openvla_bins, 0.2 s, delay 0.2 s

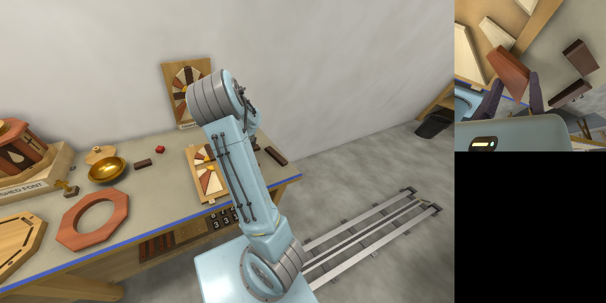R 87 5 766, 0 71 71, 29 -68 68, 45. Base. Head -22 45. Camera 1457, 0 -71 -71

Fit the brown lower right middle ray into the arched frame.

123 136 125 129 140 139 143 128 128 128 128 128
